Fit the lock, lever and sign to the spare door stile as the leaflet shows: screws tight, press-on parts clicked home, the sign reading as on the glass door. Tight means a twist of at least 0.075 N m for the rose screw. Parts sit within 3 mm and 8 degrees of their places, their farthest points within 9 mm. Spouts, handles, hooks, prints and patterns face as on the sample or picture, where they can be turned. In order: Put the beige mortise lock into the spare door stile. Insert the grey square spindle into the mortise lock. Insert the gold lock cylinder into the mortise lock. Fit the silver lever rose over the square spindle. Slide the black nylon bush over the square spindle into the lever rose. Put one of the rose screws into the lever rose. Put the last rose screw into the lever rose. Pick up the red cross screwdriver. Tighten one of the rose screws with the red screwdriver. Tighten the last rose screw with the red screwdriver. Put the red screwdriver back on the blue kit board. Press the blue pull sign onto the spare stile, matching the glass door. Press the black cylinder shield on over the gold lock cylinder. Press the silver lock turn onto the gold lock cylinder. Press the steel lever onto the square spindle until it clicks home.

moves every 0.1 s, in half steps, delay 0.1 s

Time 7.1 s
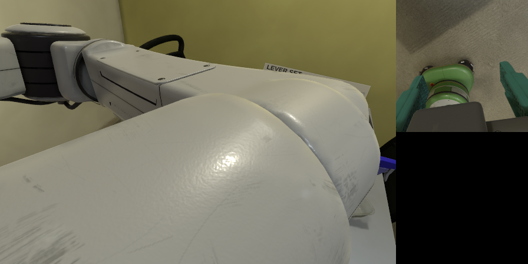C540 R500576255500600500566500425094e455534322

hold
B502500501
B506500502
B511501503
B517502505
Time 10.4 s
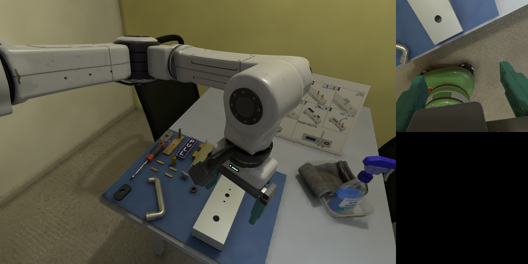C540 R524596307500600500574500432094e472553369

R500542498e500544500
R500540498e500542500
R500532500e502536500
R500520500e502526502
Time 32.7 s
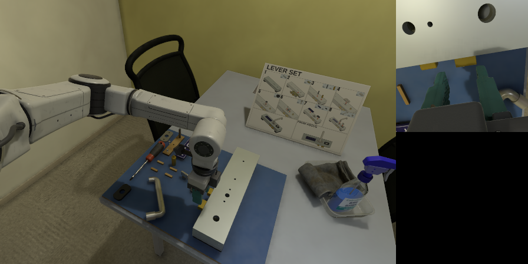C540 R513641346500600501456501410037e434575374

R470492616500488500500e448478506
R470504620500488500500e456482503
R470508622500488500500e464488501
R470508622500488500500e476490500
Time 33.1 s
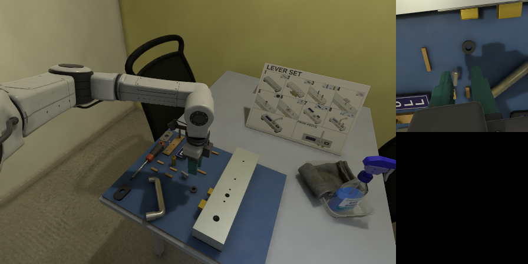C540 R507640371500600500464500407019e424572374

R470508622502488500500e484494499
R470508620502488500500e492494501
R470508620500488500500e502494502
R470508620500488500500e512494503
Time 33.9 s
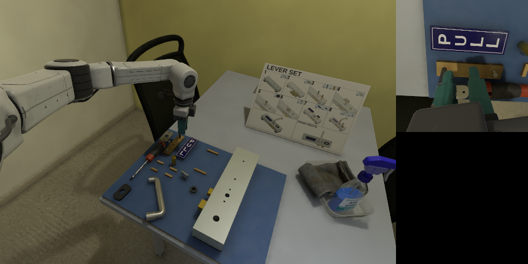C540 R494644422500600499481499402019e428569376

R494502526
hold
R502500500
hold
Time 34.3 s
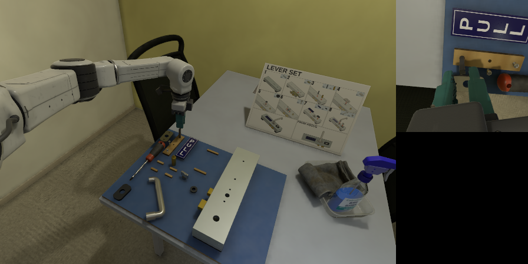C540 R493644426501600500483500402019e430569376

hold
hold
hold
R498512500500512500500
R494526500500524502500
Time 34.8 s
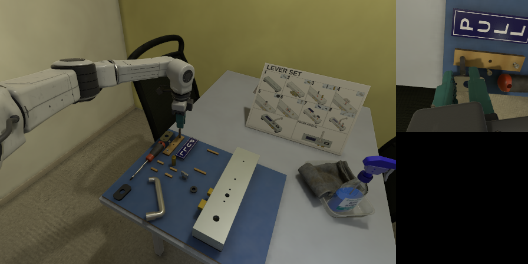C540 R493645426501600500479500402019e430570375

R494530498500524502500
R496526500500516500500
R498524500
R500522500500502500481
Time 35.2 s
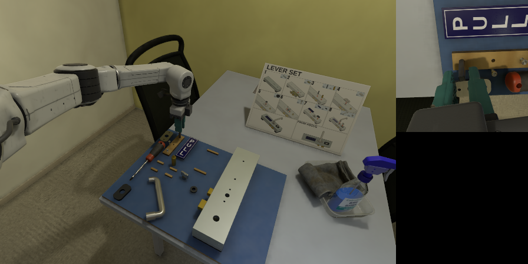C540 R492651426500600500467500406019e431573375

R500514500
hold
hold
hold
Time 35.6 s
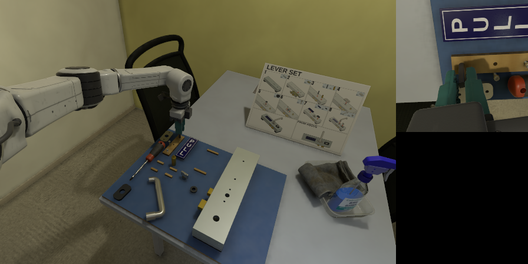C540 R492653426500600500467500406007e432574374

hold
R500494500
R502478498
R505458490
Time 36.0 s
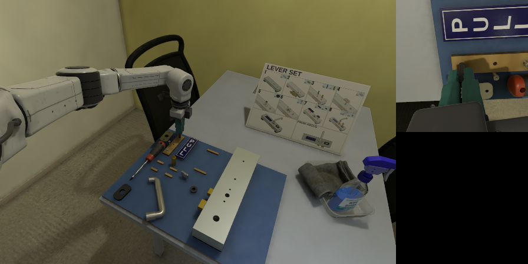C540 R493650426500600500467500406007e431573374

R519450463
R535452433500502500500e478478506
R548464408498506500500e488482505
R553476396498506500500
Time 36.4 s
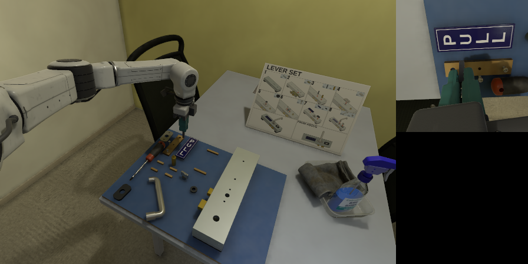C540 R499641414500600501465501406007e427569376

R557482392498506500500
R558482390498506500500
R559482392500506500500e528498502
R559482392500504500500e538494503
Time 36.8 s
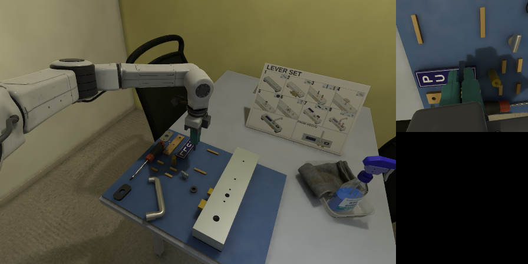C540 R511638390500600501461500408007e430569376

R559482392498504500500e544498501
R557482392498506500500e552502498
R557482392500506500500e558504496
R557484392500506500500e568504493
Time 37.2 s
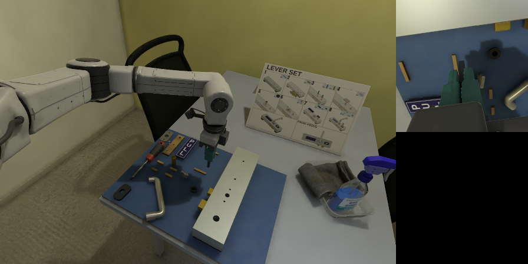C540 R523634367500600500458500409007e441569375

R555484396500506500500e570502491
R550486406e565500489
R535500433498502500500e549506489
R519514463498502500500e527512490
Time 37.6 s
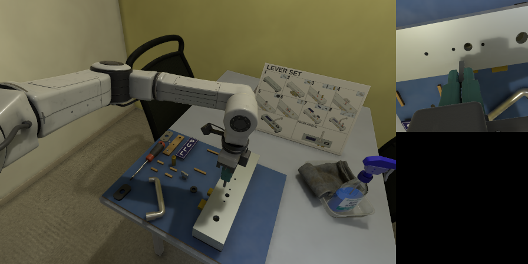C540 R534632347500600500455500411007e455569373

R507514483e510508495
hold
hold
hold
R500508500
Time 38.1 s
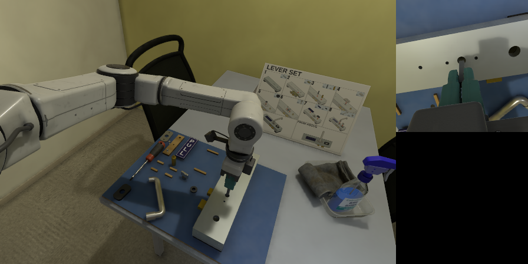C540 R534634346500600500455500411007e456570373

R500516500
R500522500
R500522500
R500524500
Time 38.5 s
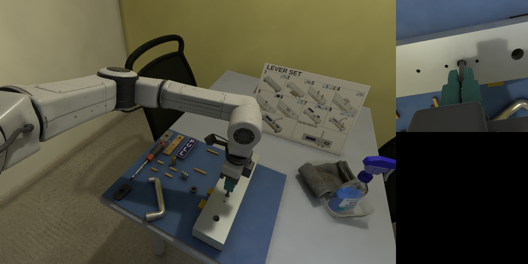C540 R534639346500600500455500411007e456573372

R500526500
R500528500
R500524500
R500514500
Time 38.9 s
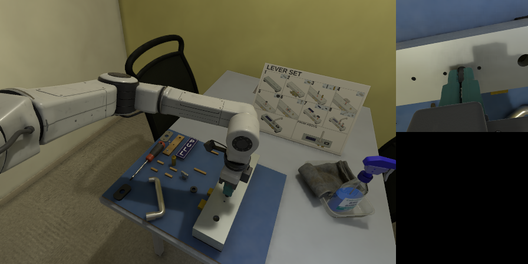C540 R534644346500600500455500411007e456576371

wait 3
R500500500500500500510
R500498500500500500508
hold
hold
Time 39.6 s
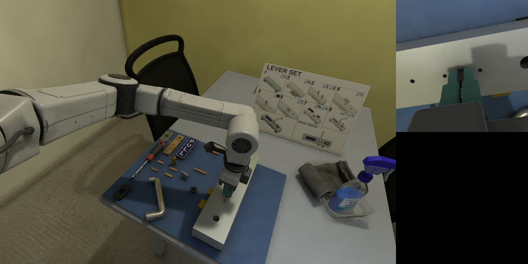C540 R534644346500600500455500411015e456576371

hold
hold
R500496500
R500482500
R494466506
